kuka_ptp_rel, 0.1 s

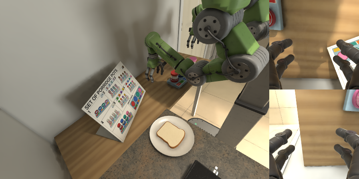R joints 28 -34 89 58 120 149 1, 400 -362 141, 1 1 -100, 0 100 1, 84, tips 19 -50 147, 18 50 147, -18 50 146, -18 -50 147. L joints -4 -45 87 74 113 156 27, 392 175 140, 0 0 -100, 0 100 0, 84, tips 19 50 147, 18 -50 146, -18 -50 147, -18 49 147. Torso joints 776. Base. Camera -73 696 673, 61 -43 -67, -69 -71 -17

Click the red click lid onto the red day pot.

R: PTP_REL {A1 0.20, A2 0.06, A3 -0.03, A4 -0.07, A5 0.03, A6 -0.04, A7 -0.17}
R: GRIP(84.3)
L: PTP_REL {A1 -0.01, A2 0.07, A3 -0.01, A4 -0.07, A5 0.00, A6 0.00, A7 0.00}
L: GRIP(84.1)
